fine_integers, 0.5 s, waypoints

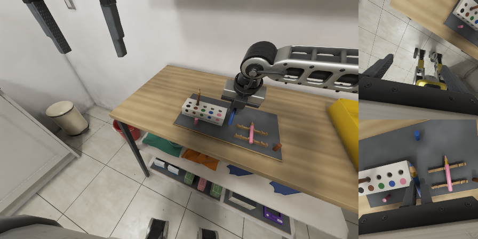R 492 -133 103, 28 -8 -96, -26 -96 0, 10. L 354 220 339, 0 0 -100, 0 -100 0, 110. Base. Camera 119 12 419, 68 11 -73, 16 -99 0
49170,-13341,10305,30394,-4066,4439,1038,35437,21992,33888,31400,29,12,11000,0,0,0

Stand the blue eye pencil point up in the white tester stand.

51284,-7485,12004,27226,-3694,12672,0,35461,21998,33870,31399,30,15,11000,-4,-6,-2
